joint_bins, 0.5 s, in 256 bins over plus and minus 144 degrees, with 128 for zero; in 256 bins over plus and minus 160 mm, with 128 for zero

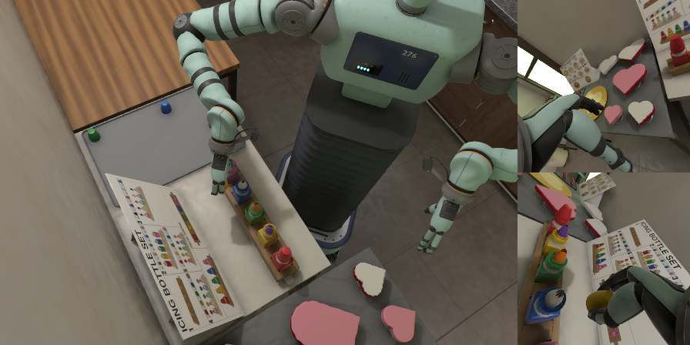R joints 7 66 -22 127 57 -75 66, 386 -306 149, -1 0 -100, 100 9 -1, 26, tips 13 20 104, 18 58 105, 3 58 105. L joints 72 78 -80 143 68 -87 117, 374 209 245, 0 0 -100, -100 0 0, 81, tips 13 10 103, 18 -89 104, 3 -90 105. Torso joints 343. Base. Camera 800 -135 1137, -44 -8 -90, -31 95 7

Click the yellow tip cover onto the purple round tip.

145 114 117 126 130 107 142 35 128 128 128 128 128 128 128 128 128 128 128 128 128 128 128 128 255 128 128 128 128 128 128 128 128 128 128 128 128 128
